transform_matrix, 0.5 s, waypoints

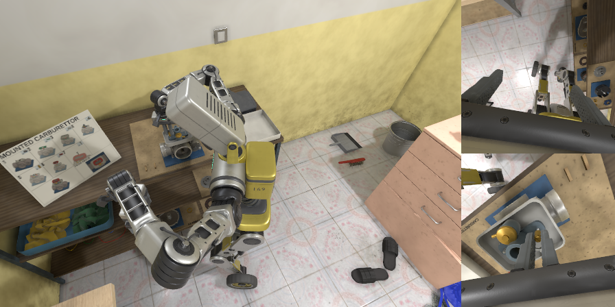R 373 -277 186, 0 0 -100, 100 8 0, 11. L 337 223 277, 0 0 -100, 0 -100 0, 110. Base. Camera 3 586 1057, 5 -64 -76, -100 -5 -1
right matrix: -0.079 0.997 -0.001 0.373 0.997 0.079 0.002 -0.277 0.003 -0.001 -1.000 0.186; gripper: 0.011
left matrix: 1.000 0.002 0.001 0.337 0.002 -1.000 0.000 0.223 0.001 0.000 -1.000 0.277; gripper: 0.110
base: 0.000 0.000 0.000

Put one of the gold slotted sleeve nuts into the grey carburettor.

right matrix: -0.080 0.997 -0.001 0.374 0.997 0.080 0.002 -0.277 0.002 -0.001 -1.000 0.178; gripper: 0.000
left matrix: 1.000 0.002 0.001 0.337 0.002 -1.000 0.000 0.224 0.001 0.000 -1.000 0.277
base: 0.000 0.000 0.001
